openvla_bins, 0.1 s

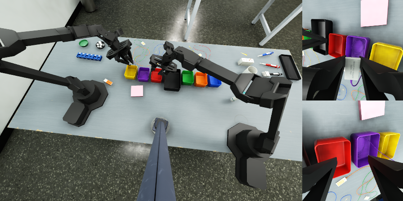R 26 -170 651, -42 15 89, -89 -23 -39, 45. L -113 -209 612, 53 40 75, -84 15 52, 19. Camera 1503, 0 -38 -93

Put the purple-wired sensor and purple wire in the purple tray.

141 123 119 122 121 131 174 133 129 130 128 116 133 62
